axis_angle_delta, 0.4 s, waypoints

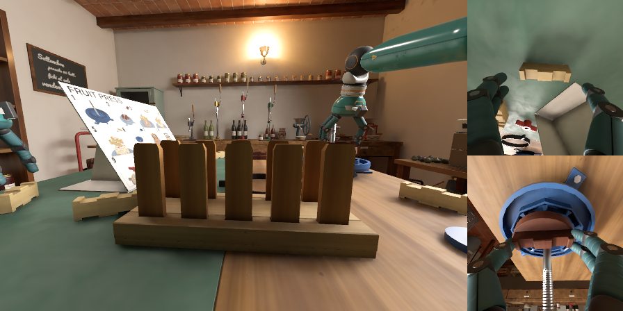R 663 -505 118, 31 -12 -94, 32 95 -2, 86, tips 0 -55 146, 12 48 147, -12 48 147. L 623 331 69, 4 -22 -97, 97 25 -2, 120, tips 0 69 146, 12 -68 147, -12 -68 147. Base. Head -14 8. Camera 189 -22 151, 96 -24 -14, -24 -97 0

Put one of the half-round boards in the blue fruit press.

right position: 0.6 -0.1 -0.2; rotation: -0.24 -0.13 0.96 0.1; gripper: 7.2; thumb: 0.0 1.9 0.0; index: 0.0 -1.4 -0.1; middle: 0.0 -1.4 -0.1
left position: -0.1 0.0 -0.6; gripper: 11.1; thumb: 0.0 -0.5 0.0; index: 0.0 0.5 0.0; middle: 0.0 0.5 0.0
base: 0.0 0.0 0.0
